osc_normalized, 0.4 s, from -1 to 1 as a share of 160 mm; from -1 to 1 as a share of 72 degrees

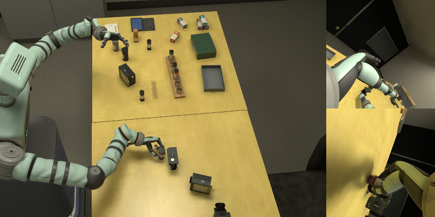R 680 -90 772, 48 -67 -56, 81 58 1, 12, tips 13 22 105, 13 54 106, 6 38 53. L 512 233 1161, 4 -99 16, -100 -3 3, 81, tips 13 10 103, 18 -89 104, 3 -89 105. Camera 565 -933 2258, 8 59 -80, 99 -11 2

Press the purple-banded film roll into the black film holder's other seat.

[0.084, -0.020, -0.008, -0.002, 0.062, 0.005, 1.00, 0.000, 0.000, 0.000, 0.000, 0.000, 0.000, 0.000, 0.000, 0.000, 0.000, 0.000, 0.000, 0.000, 0.000, 0.000, -1.00, 0.000, 0.000, 0.000, 0.000, 0.000, 0.000, 0.000, 0.000, 0.000]
